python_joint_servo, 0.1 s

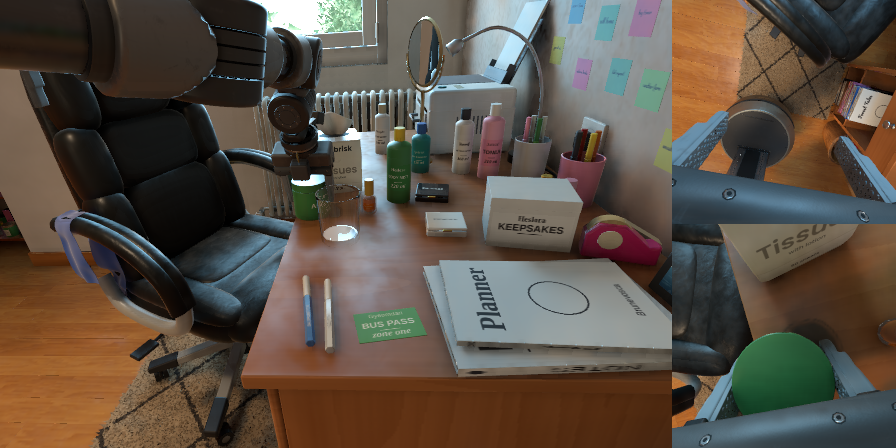R joints 73 44 -74 43 -64 -11 87, 665 -529 798, 34 -3 -94, -7 -100 0, 72. L joints 129 -20 -133 72 -41 51 -169, 517 -85 1036, 1 0 -100, -1 -100 0, 110. Torso joints 679. Camera -64 -647 1108, 88 8 -46, 6 -100 -6
right.servo_j([1.269, 0.763, -1.296, 0.756, -1.111, -0.193, 1.527])
right.gripper.move(0.072)
left.servo_j([2.256, -0.357, -2.327, 1.256, -0.713, 0.899, -2.953])
left.gripper.move(0.110)
torso.move(0.679)

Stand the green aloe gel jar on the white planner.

right.servo_j([1.322, 0.788, -1.278, 0.803, -1.189, -0.215, 1.559])
right.gripper.move(0.062)
left.servo_j([2.258, -0.353, -2.323, 1.263, -0.713, 0.894, -2.951])
